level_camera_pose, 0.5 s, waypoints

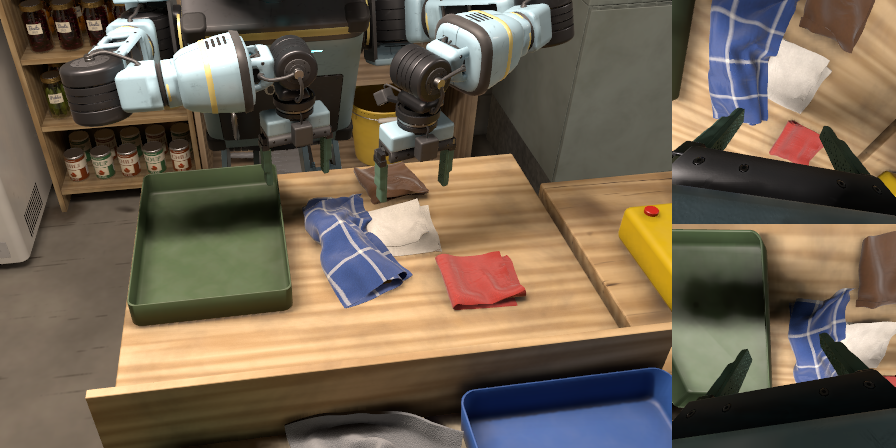R -79 709 1049, -1 100 -1, 93 2 37, 95. L 120 691 976, 0 100 1, 92 0 38, 106. Base. Camera 832, -1 62 78, 100 1 0
R480677512499600499593502537095 L530673494500600501592500538106 B500500500

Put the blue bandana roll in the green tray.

R488681518498600499594502533100 L520679481500600501591499542106
